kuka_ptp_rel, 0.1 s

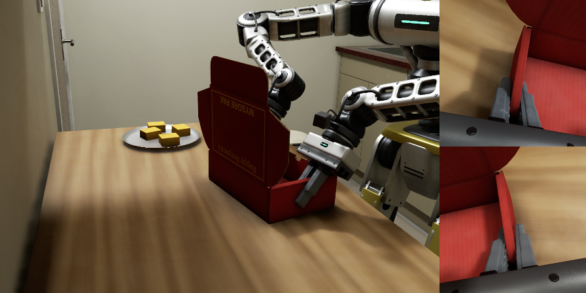R joints 83 36 -110 112 32 -68 95, 500 -118 39, 64 1 -77, 1 -100 0, 9. L joints 80 35 -107 111 31 -70 95, 502 112 38, 64 0 -76, 1 -100 0, 9. Torso joints 447. Base. Camera 1010 728 405, -46 -83 -32, -88 48 1

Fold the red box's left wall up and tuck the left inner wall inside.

R: PTP_REL {A1 -0.04, A2 -0.09, A3 0.01, A4 -0.28, A5 0.12, A6 0.16, A7 -0.13}
R: GRIP(7.2)
L: PTP_REL {A1 -0.82, A2 -0.28, A3 -0.20, A4 -0.89, A5 -0.74, A6 0.60, A7 0.15}
L: GRIP(0.5)
